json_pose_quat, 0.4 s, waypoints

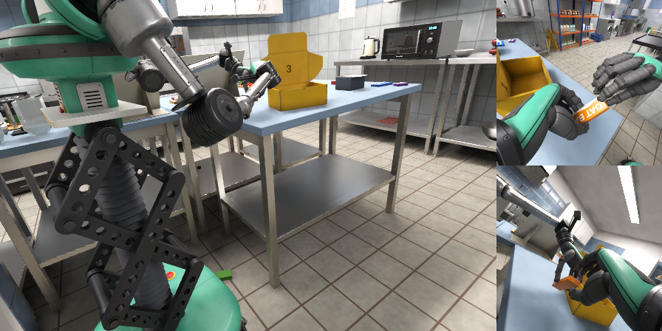R 537 -7 1000, 45 62 -65, 36 54 76, 36, tips 15 21 125, 21 72 126, 4 72 125, -13 73 121, -28 75 109. L 569 38 962, -37 -53 -76, -81 59 -1, 28, tips 14 -23 125, 20 -65 126, 4 -65 125, -13 -65 122, -28 -61 109. Base. Camera -149 -768 1117, 57 72 -40, 75 -65 -9
{"right": {"position": [0.537, -0.007, 1.000], "rotation": [0.135, 0.269, 0.866, 0.398], "gripper": 0.036, "thumb": [0.015, 0.021, 0.125], "index": [0.021, 0.072, 0.126], "middle": [0.004, 0.072, 0.125], "ring": [-0.013, 0.073, 0.121], "little": [-0.028, 0.075, 0.109]}, "left": {"position": [0.569, 0.038, 0.962], "rotation": [0.306, 0.425, -0.836, 0.161], "gripper": 0.028, "thumb": [0.014, -0.023, 0.125], "index": [0.020, -0.065, 0.126], "middle": [0.004, -0.065, 0.125], "ring": [-0.013, -0.065, 0.122], "little": [-0.028, -0.061, 0.109]}, "base": [0.000, 0.000, 0.000]}

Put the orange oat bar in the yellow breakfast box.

{"right": {"position": [0.549, 0.009, 0.984], "rotation": [0.137, 0.270, 0.866, 0.398]}, "left": {"position": [0.569, 0.037, 0.962], "gripper": 0.013, "thumb": [0.014, -0.037, 0.122], "index": [0.020, -0.057, 0.124], "middle": [0.004, -0.063, 0.125], "ring": [-0.013, -0.063, 0.121]}}
